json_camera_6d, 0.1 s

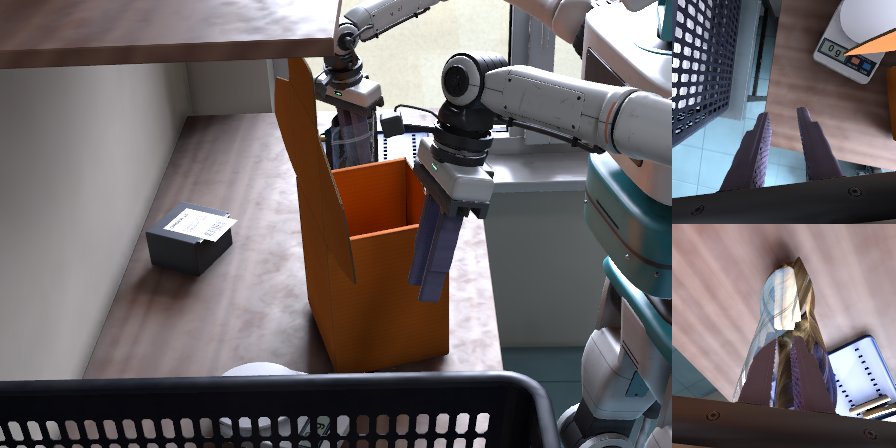R 44 -131 1876, 16 77 62, -74 -32 59, 17. L 108 72 1201, -19 90 39, -24 -43 87, 30. Base. Camera 1045, -6 -84 -54
{"right": {"position": [0.044, -0.131, 1.876], "rotation": [-0.657, 0.555, -0.510, -0.736, -0.324, 0.595], "gripper": 0.017}, "left": {"position": [0.108, 0.072, 1.201], "rotation": [-0.952, -0.068, -0.297, -0.241, -0.430, 0.870], "gripper": 0.030}, "base": [0.000, 0.000, 0.000]}

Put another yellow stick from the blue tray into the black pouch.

{"right": {"position": [0.042, -0.142, 1.868], "rotation": [-0.657, 0.555, -0.510, -0.735, -0.325, 0.595], "gripper": 0.017}, "left": {"position": [0.108, 0.072, 1.201], "rotation": [-0.952, -0.068, -0.298, -0.241, -0.430, 0.870], "gripper": 0.030}, "base": [0.000, 0.000, 0.000]}
